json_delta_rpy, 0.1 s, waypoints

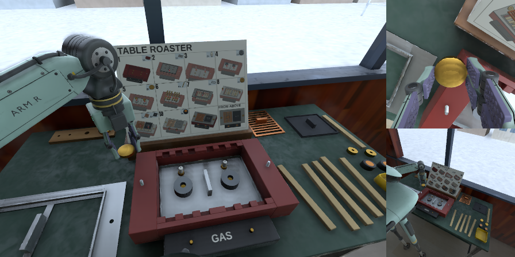R 591 116 129, 1 1 -100, 49 -87 0, 44. Base. Camera 239 -14 479, 75 -13 -65, -17 -99 0

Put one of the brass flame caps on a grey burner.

{"arm": {"position": {"x": -38.6, "y": -117.0, "z": 4.4}, "rotation": {"roll": -0.5, "pitch": 0.4, "yaw": -11.9}, "grip": 0.27}, "base": {"forward": 0.1, "left": 0.1, "turn_left": 0.0}}
